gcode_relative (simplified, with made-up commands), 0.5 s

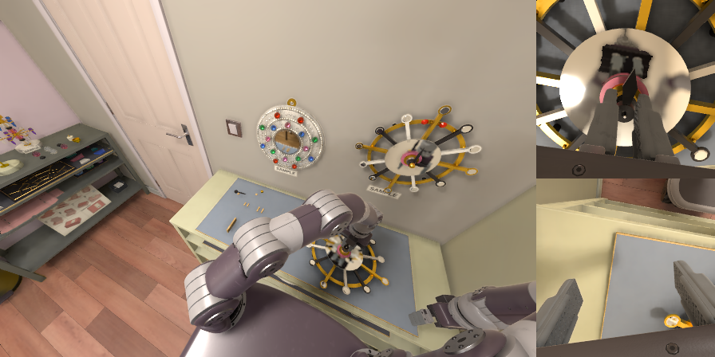R 292 -390 915, 0 0 -100, -34 94 0, 94. L 454 -133 885, 0 0 -100, -30 -95 0, 19. Base. Camera 16 31 1609, 64 29 -71, 41 -91 0

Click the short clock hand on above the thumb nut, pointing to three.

T2 G91 G1 X-0.7 Y0.2 Z-4.3 A0.0 B0.0 C0.0 S0.3
